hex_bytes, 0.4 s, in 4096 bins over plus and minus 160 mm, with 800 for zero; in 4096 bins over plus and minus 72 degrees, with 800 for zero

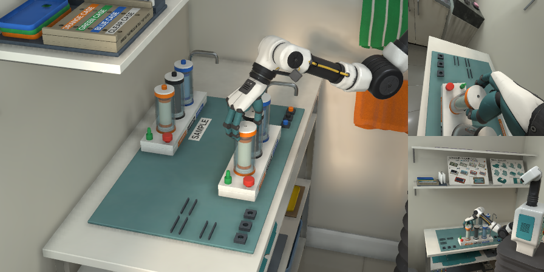R 101 902 1534, 0 100 0, -81 0 -59, 50, tips 15 14 124, 24 79 126, 6 80 126, -10 40 61, -21 40 55. Base. Camera 1889, 0 51 86, 100 1 0

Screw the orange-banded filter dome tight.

7FF7FD804803806D42A048008008008097F47F480080080080180D7E27F98007DA800800800
